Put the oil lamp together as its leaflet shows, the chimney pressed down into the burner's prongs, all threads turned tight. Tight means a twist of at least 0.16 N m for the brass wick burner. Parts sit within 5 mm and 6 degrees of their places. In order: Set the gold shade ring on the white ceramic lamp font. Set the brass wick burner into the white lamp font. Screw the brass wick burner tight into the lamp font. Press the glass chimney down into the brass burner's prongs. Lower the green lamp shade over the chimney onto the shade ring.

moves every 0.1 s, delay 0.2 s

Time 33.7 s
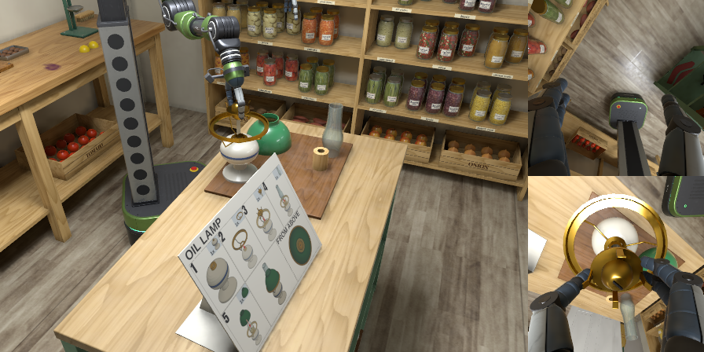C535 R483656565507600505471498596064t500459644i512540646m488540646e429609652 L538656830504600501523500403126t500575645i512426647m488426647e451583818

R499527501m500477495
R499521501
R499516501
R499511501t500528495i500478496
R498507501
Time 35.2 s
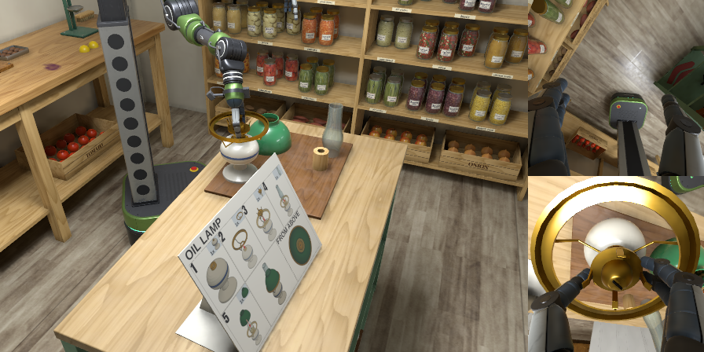C535 R483672565509600502507497600064t500459645i512540646m488540646e431608652 L538656830504600501523500403126t500575645i512426647m488426647e451583818

R499502501501570501500
R499502501501570501500
R499501501501570500500
R499501501501566500500
R499501501501561500500
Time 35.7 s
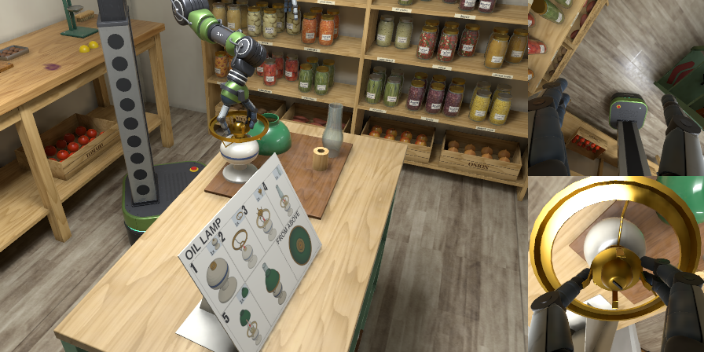C535 R483672565507600494586497551064t500459645i512540646m488540646e441600644 L538656830504600501523500403126t500575645i512426647m488426647e451582818

R499501501501551500500
R499501501501540499500
R498501501501525499500
hold
hold
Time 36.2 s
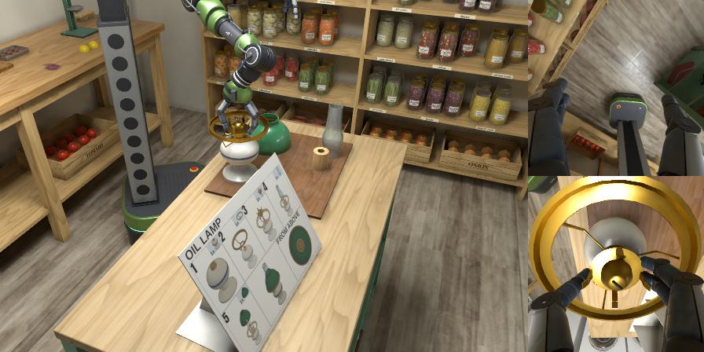C535 R483672565500600491596498471064t500459645i512540646m488540646e451585629 L538656830504600501523500403126t500575645i512426647m488426647e451583818

hold
hold
R498500501t500521497i500483498m500483498
R499499501t500507500i500494500m500494500
Rt500499500i500501500m500501500
